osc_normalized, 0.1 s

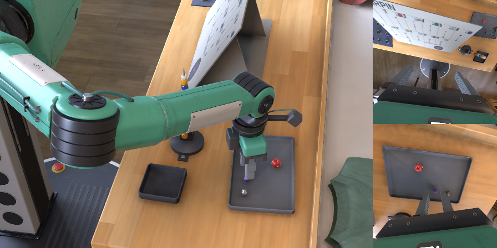R 605 -262 899, 1 0 -100, 33 -94 0, 30. L 420 80 1219, 0 0 -100, 0 -100 0, 110. Camera 652 -1160 1901, -14 70 -70, 99 16 -3

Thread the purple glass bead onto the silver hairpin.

[0.000, 0.000, 0.000, 0.000, 0.000, 0.000, 0.46, 0.000, 0.000, 0.000, 0.000, 0.000, 0.000, -1.00]
